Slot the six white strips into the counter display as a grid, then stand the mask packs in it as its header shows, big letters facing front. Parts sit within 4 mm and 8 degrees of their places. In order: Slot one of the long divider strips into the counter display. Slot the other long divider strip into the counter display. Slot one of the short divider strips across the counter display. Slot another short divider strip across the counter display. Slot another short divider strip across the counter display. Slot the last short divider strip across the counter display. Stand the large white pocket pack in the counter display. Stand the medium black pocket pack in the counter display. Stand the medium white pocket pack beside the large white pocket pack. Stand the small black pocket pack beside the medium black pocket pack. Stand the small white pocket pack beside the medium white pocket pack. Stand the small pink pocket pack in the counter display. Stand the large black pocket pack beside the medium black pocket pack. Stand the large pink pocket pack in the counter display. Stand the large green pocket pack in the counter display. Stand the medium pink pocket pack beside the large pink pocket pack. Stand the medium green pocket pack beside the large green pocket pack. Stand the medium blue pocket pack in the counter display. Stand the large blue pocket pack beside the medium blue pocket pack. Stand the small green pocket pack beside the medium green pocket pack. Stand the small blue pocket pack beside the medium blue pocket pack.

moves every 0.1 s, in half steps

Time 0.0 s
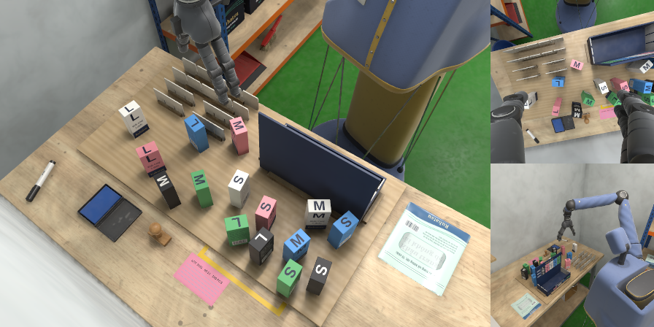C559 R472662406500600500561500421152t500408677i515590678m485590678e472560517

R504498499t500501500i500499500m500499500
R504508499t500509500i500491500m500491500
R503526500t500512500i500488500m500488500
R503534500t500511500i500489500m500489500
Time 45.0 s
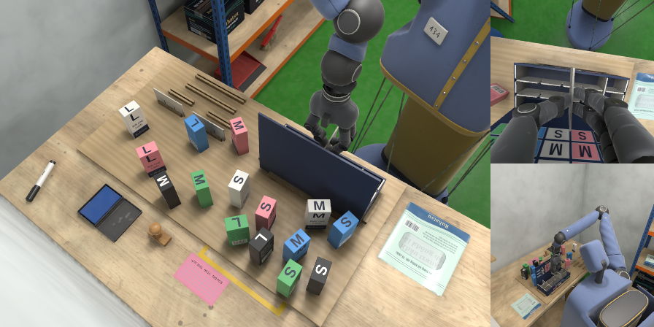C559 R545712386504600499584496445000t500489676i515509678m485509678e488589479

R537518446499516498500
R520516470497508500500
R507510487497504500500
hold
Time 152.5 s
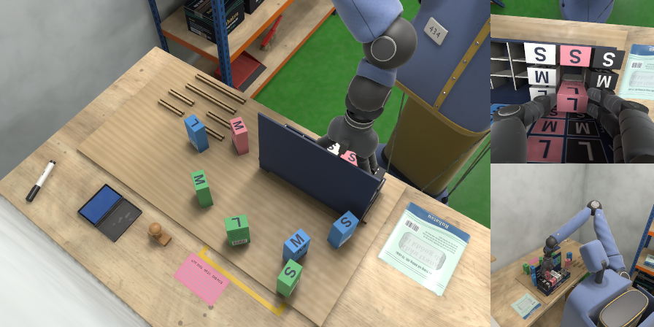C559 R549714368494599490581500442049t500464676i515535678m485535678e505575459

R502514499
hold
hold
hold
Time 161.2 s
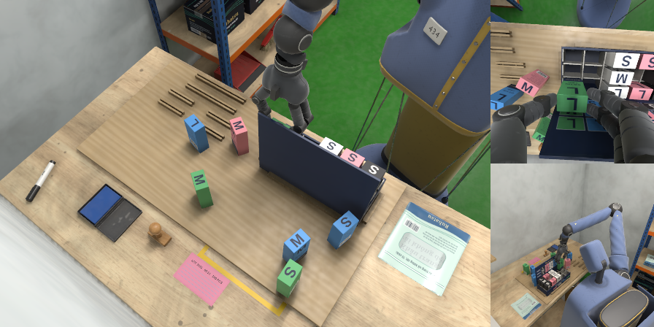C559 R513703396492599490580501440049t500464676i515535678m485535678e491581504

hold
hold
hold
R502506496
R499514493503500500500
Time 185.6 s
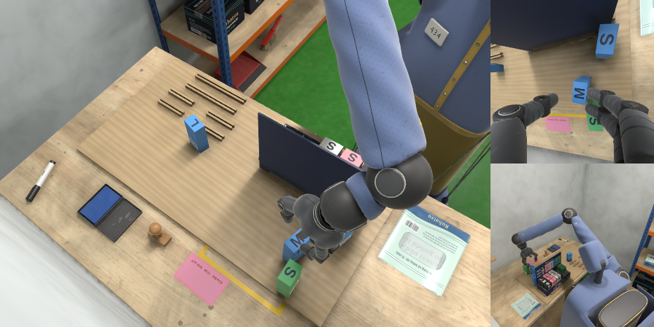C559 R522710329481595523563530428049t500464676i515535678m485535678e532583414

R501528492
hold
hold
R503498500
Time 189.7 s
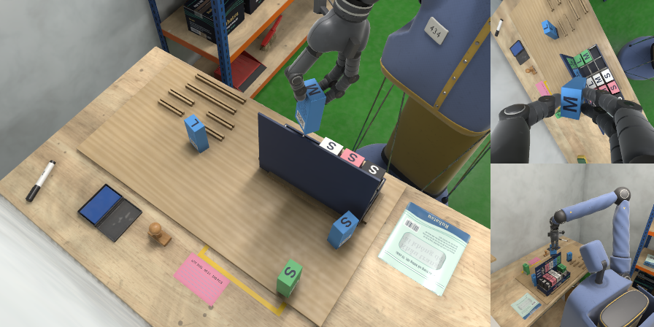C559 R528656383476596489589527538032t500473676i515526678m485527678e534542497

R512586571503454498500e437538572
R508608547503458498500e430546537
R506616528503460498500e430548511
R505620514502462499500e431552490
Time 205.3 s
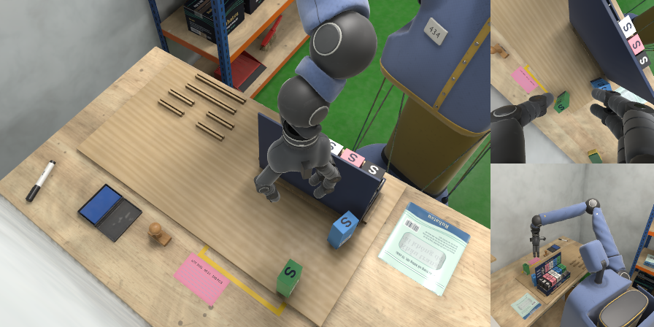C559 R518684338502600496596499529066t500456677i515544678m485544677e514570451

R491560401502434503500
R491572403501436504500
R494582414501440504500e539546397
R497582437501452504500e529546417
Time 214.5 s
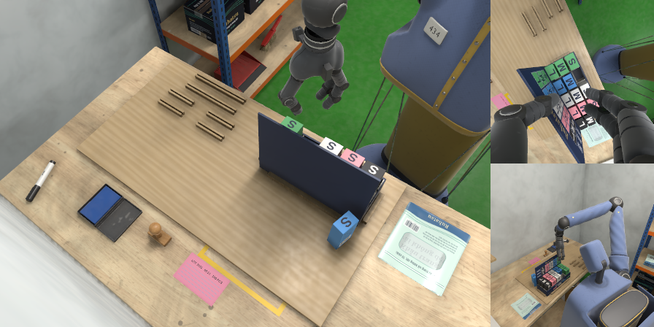C559 R531678393501600501589499545045t500466676i515533678m485533678e504566499

R528460438498434501500e534472449
R528470435500434500500e532476443
R529476432500434500500e532478440
R530484431498434501500e532482440
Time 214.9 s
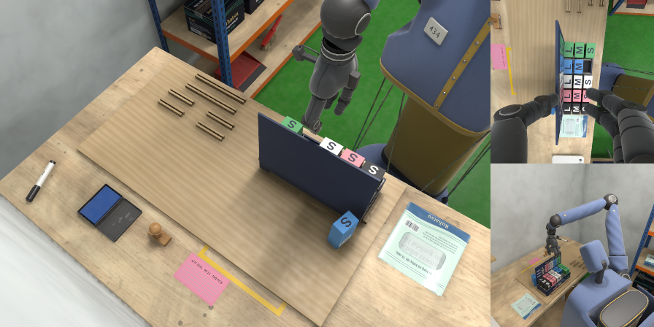C559 R536672378500600501556499583046t500465676i515533678m485533678e512559486

R532488430498434501500e533484439
R531494428498436501500e534488436
R529500427497436500500e533492434
R530508424499434498500
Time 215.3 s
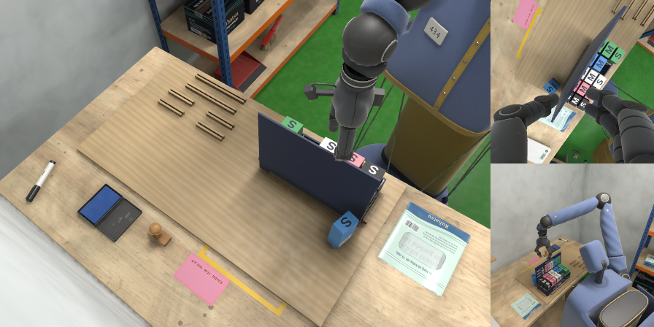C559 R543672362500600501508499600046t500465676i515533678m485533678e521556471

R530516421498434501500
R532526417498434501500
R532536420497436500500
R524552436497442500500e520518431
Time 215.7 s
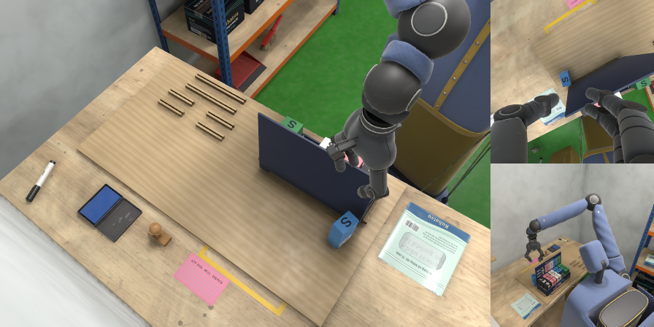C559 R549679344500600501459499591046t500465676i515533678m485533678e530556452

R516570455497450500500e510524441
R508590478497464500500
R504608495498476501500
R501604502498488501500
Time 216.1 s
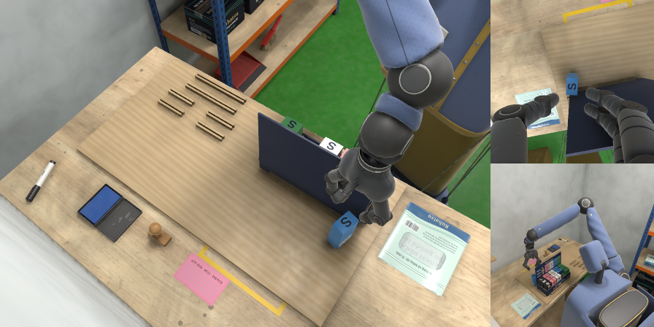C559 R550701340499600501437499578046t500465676i515533678m485533678e529563440

R502588503
R504560502
R504536502
R503514500
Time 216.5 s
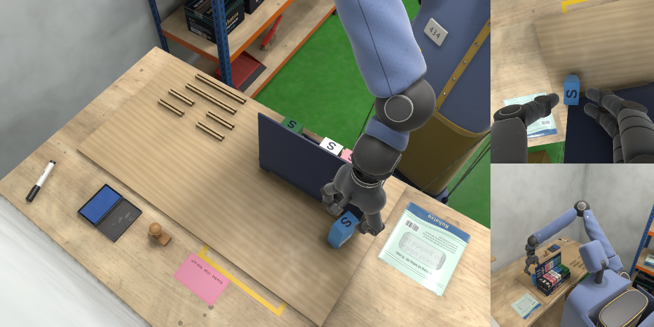C559 R550713340500600501437499578046t500465676i515533678m485533678e524571435

R503502500
hold
hold
R502520499e496512488
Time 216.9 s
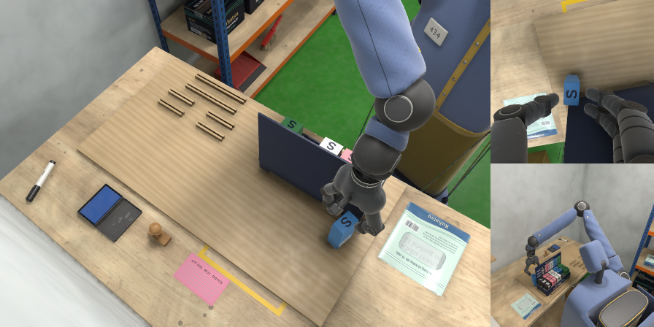C559 R550713340499600500437500578046t500465676i515533678m485533678e524571435

R502540499499498498500t500504500i500496500m500497500e490522480
R503540498i500495500m500496500
R503528498500500500500t500505500i500495500
R503514500t500504500i500495500m500496500
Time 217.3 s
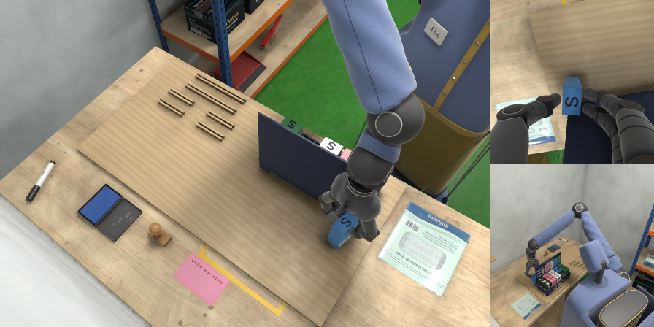C559 R550722339500600500437500578037t500470676i515529678m485530678e522575431

Rt500504500i500495500m500496500
Rt500504500i500495500
Rt500504500i500495500m500496500
Rt500499500i500500499m500496501
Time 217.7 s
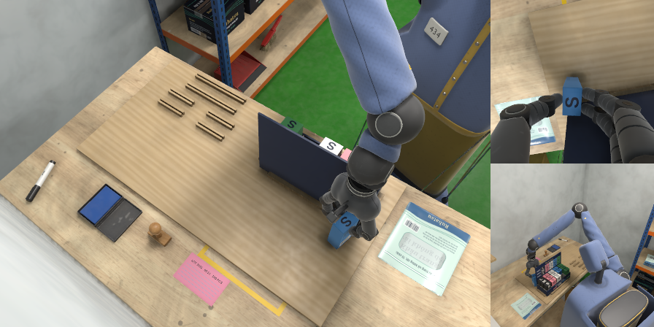C559 R550722340500600500437500578031t500472677i515525679m485527678e522575431

Rt500502499i500498499m500500501
R504496499t500505498i500496498m500499499
R504474499500504500500t500509497i500494498m500497498
R503446500500508500500i500493499m500495498
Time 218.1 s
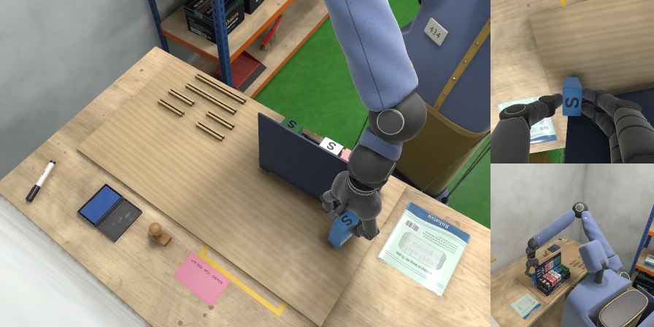C559 R550718339500600500439500579030t500473676i515525678m485526678e523574432

R503412500500516500500
R504388499500522500500
R504376499500528500500i500493498e527452542
R504372499502532499500e531452540
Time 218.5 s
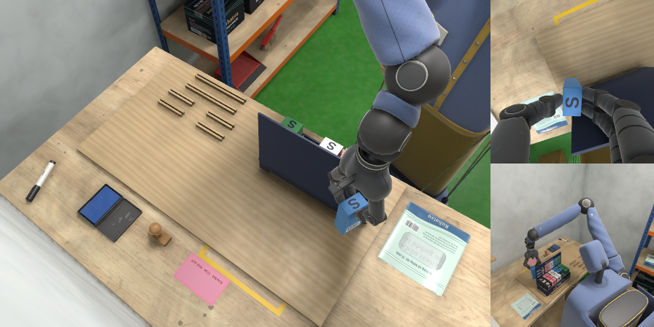C559 R550693340500600500454501589030t500473676i515525678m485526678e526565442

R504370502502536499500e529456538
R502372509501538502500
R502374519501540502500
R499380534502542499500
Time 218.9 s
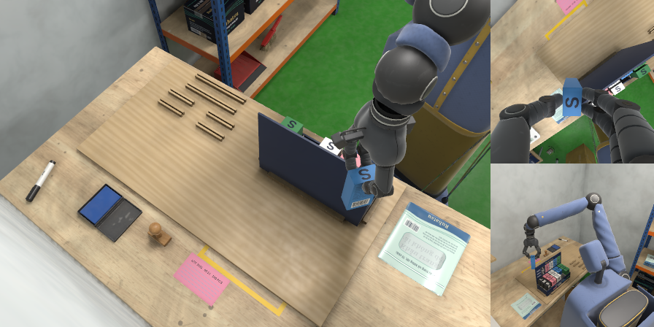C559 R550665343500600500483500599030t500473676i515525678m485526678e533554453

R494392558502544499500
R488410580503544500500e505468582
R483444602503542500500e487480594
R478480616503542500500e464498601
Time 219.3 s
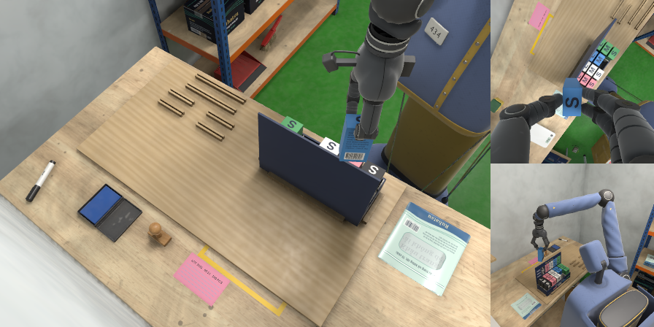C559 R546649362500600499516501599030t500473676i515525678m485526678e532548472

R475518618503542500500e446516597
R474546611503540500500e437528589
R474568601503536500500e433538577
R478582593503534500500e433544567
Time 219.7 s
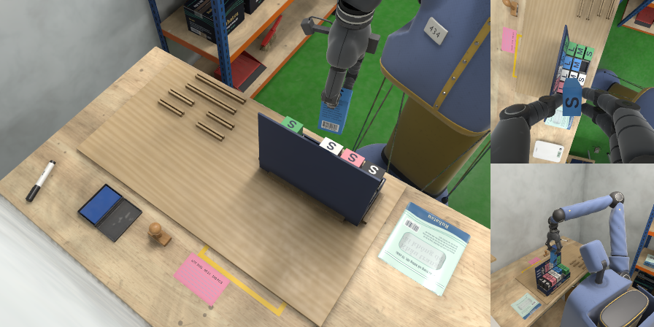C559 R539660386500600499545501589030t500473676i515525678m485526678e519553493

R481594580503532500500e436550552
R484602568502526499500e438554538
R488610550502518499500e441556518
R491612535502512499500e445556497
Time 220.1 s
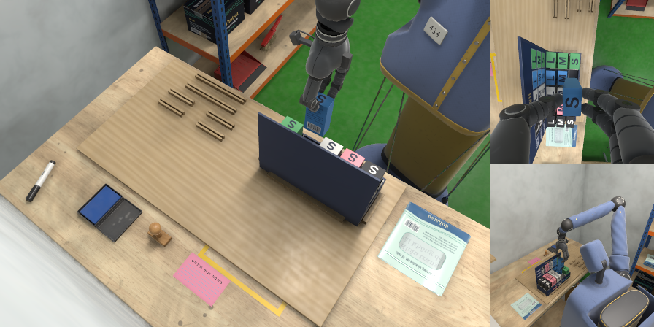C559 R535684400500600500560500580030t500473676i515525678m485526678e505564502

R496602518e455550481
R502584506
R504560502
R504536499
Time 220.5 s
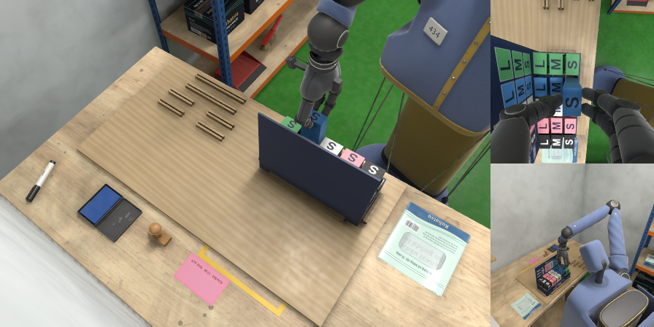C559 R535701401501600501561499579030t500473676i515525678m485526678e497574497

R504514499
hold
hold
hold
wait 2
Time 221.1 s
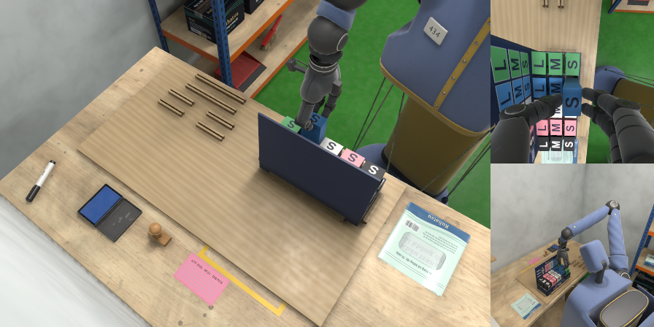C559 R535702401501600500561499579030t500473676i515525678m485526678e496575496

hold
hold
R502502499504502502500
R500506500508502504500
R502508499
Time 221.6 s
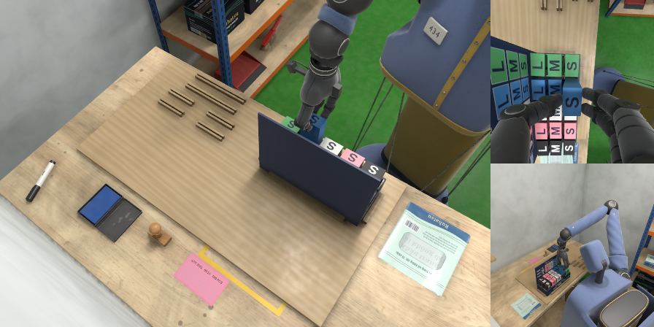C559 R535704401499600504562497579030t500473676i515525678m485526678e497574493

R502508499
R501512502
R503520500
R504534499e488516484
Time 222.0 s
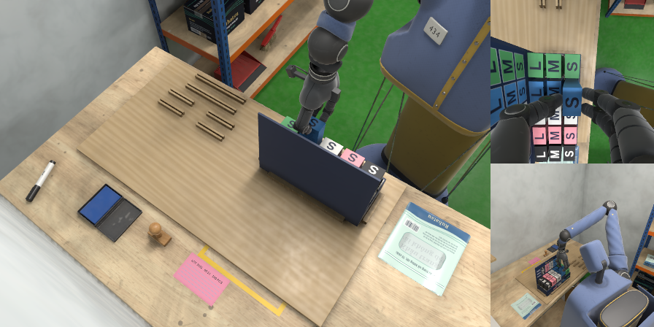C559 R534708401499600504562497579030t500473676i515525678m485526678e496576491

R504542499e485522481
R504538499e483524485
R503528500e485520491
R503514500e490512497
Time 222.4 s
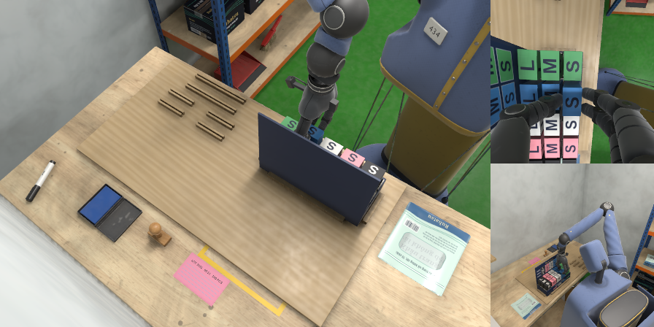C559 R535716401499600504562497579029t500473676i515525678m485526678e493580486

hold
hold
Rt500504499i500495498
Rt500502500i500498500m500499500
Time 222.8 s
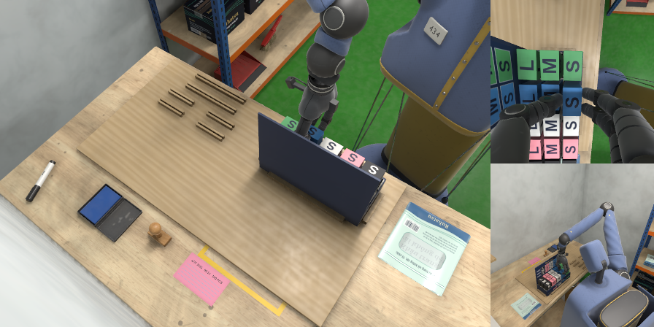C559 R535716401499600504562498579030t500473676i515525678m485526678e493580486

Rt500499500i500501500m500501500
Rt500498500i500502500m500502500
Rt500497500i500503500m500504500
Rt500497500i500503500
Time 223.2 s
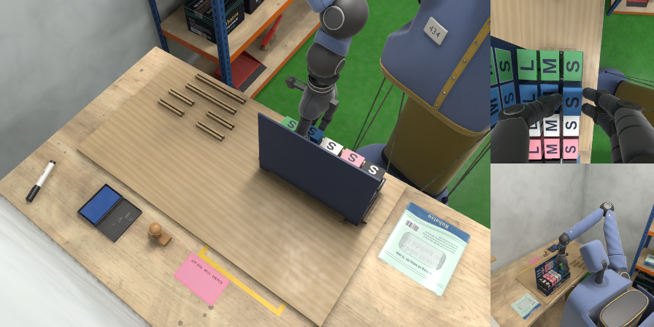C559 R535716401499600504562498579034t500471676i515527678m485529678e493580486

Rt500497500m500502500
Rt500497500
hold
R503496500t500498500
R503492500
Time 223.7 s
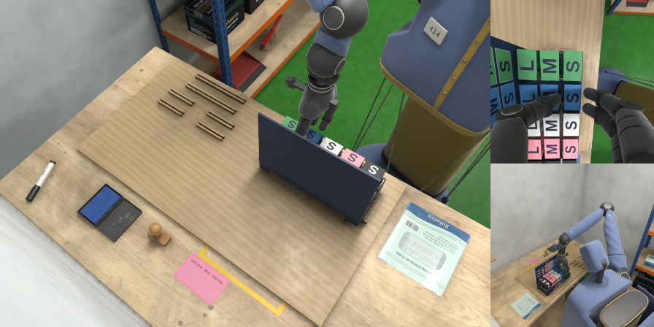C559 R534716401499600504562498579039t500468676i515529679m485530678e493580487

R504470499t500500501i500502500
R508444504
R522414521m500501500e527460555
R536394540e539448573
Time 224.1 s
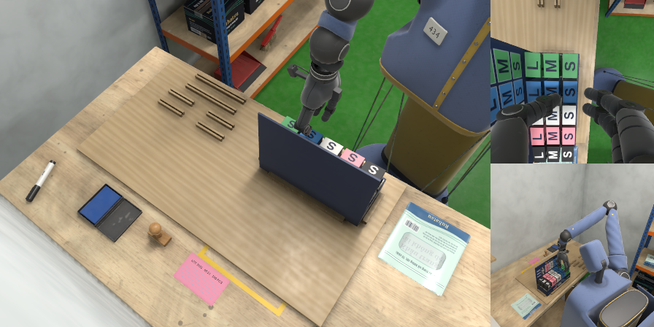C559 R536705403499600504562498579040t500468677i515531679m485530678e497574494

R545400551t500499500e537454577
R543420553e529468571
R532446538e520482552
R520466522e512490531
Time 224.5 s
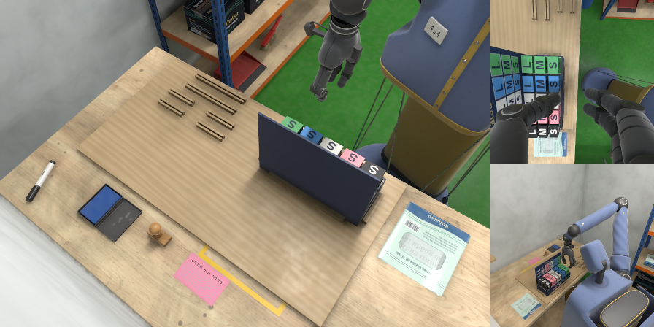C559 R544687414498600503562499579041t500467677i515531679m485531678e504565509

R512484509e504498515
hold
R504498499
hold
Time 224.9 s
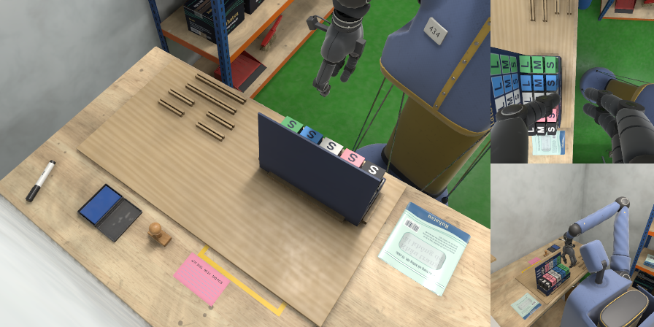C559 R545685415499600504562498579041t500467677i515531679m485531678e505565510

hold
hold
hold
R503498500
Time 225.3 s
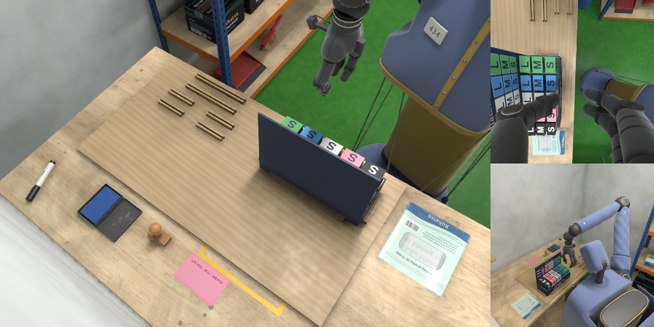C559 R545685415499600504562498579041t500467677i515531679m485531678e505565510

hold
hold
hold
hold
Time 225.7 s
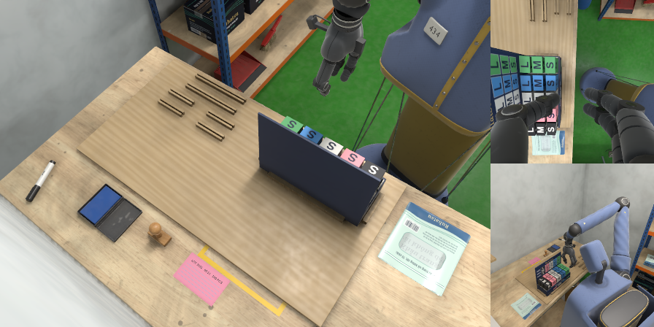C559 R545685416499600504562498579041t500467677i515531679m485531678e505565510

R504498499
done
